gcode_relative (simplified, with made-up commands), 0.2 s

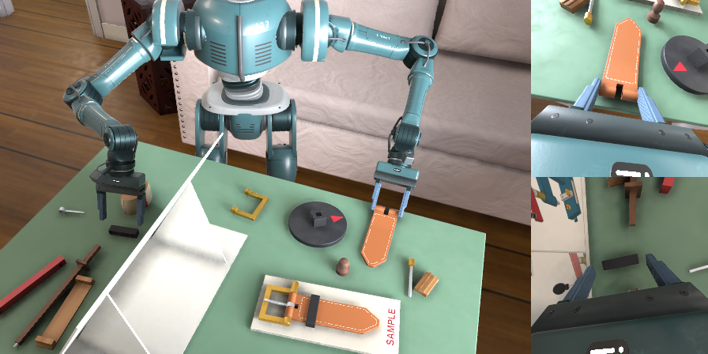R 565 -291 54, 40 -7 -91, -18 -98 0, 89. L 494 401 16, 71 -27 -65, -36 -93 0, 63. Base. Camera 1421 81 979, -74 -1 -67, -1 100 0

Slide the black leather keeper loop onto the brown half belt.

T1 G91 G1 X1.7 Y0.4 Z-4.4
T2 G91 G1 X0.0 Y0.0 Z0.0 A0.0 B0.0 C0.0 S60.7
